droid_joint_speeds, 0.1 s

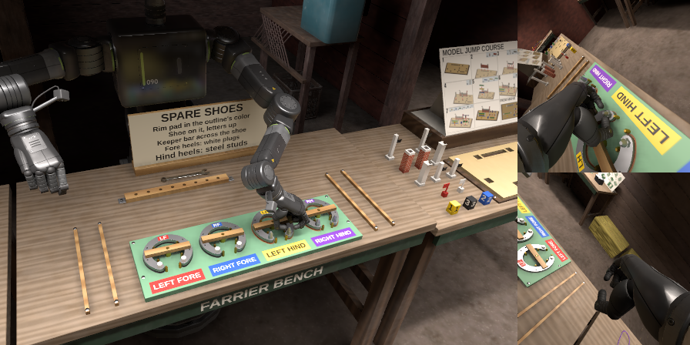R joints 90 66 -72 92 87 -71 6, 524 -357 301, 0 1 -100, 94 35 0, 10, tips 17 29 106, 17 65 108, 7 43 74, -10 40 66, -22 39 59. L joints 66 20 -76 63 34 -101 116, 579 227 43, 0 1 -100, -25 -97 -1, 9, tips 18 -30 106, 18 -65 108, 6 -43 74, -10 -41 66, -21 -39 59. Torso joints 379. Base. Camera 1366 -294 920, -72 37 -59, 41 91 7

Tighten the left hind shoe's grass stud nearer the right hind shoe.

[0.00, 0.00, 0.00, 0.00, 0.00, 0.00, 0.00, 0.90, 0.000, 0.000, 0.000, 0.000, 0.000, 0.000, 0.000, 0.000, 0.000, 0.000, 0.000, 0.000, 0.000, 0.000, 0.000, -0.04, -0.01, -0.01, -0.05, -0.03, 0.06, 0.00, 0.91, 0.000, 0.000, 0.000, 0.000, 0.000, 0.000, 0.000, 0.000, 0.000, 0.000, 0.000, 0.000, 0.000, 0.000, 0.000, 0.000, 0.000, 0.000, 0.00]
